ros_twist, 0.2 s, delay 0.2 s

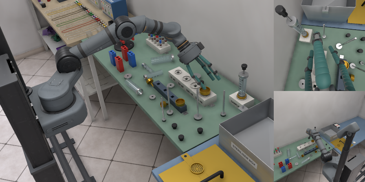R 740 -165 152, 28 -63 -73, -67 -67 32, 78. Base. Camera -36 -1131 1069, 30 74 -60, 88 -46 -13

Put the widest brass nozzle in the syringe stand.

twist: {linear: {x: 0.001, y: 0.086, z: -0.055}, angular: {x: 1.05, y: 0.12, z: -0.40}}
gripper: {position: 0.078}
cmd_vel: {linear: {x: 0.000, y: -0.002}, angular: {z: 0.00}}
